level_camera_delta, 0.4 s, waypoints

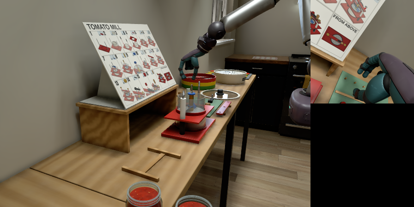R 156 212 1149, -1 100 0, -84 -1 54, 33, tips 15 23 125, 24 71 126, 6 70 125, -10 40 66, -21 39 60. Base. Camera 395, 0 29 96, 100 0 0

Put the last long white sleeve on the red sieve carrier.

R523563662500507499499t500500500i500500500m500500500r500500500l500500500 B500500500
